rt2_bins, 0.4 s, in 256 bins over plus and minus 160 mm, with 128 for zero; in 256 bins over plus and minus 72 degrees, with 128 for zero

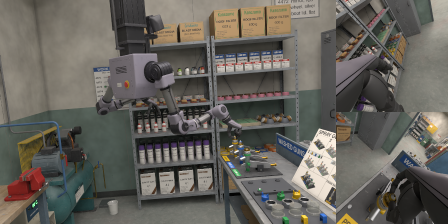R 521 -351 140, -2 1 -100, 85 -53 -3, 7, tips 13 31 108, 22 60 110, 5 45 63, -12 43 55, -28 40 51. L 401 362 283, 0 0 -100, -100 0 0, 96, tips 15 12 123, 26 -105 124, 5 -106 125, -16 -106 122, -40 -102 103. Base. Camera -949 -1427 583, 64 76 -13, 76 -65 -8

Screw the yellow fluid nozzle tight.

0 127 128 128 128 128 112 255 128 128 128 128 128 128 128 128 128 128 128 128 128 128 128 128 128 128 128 128 128 0 128 128 128 128 128 128 128 128 128 128 128 128 128 128 128 128 128 128
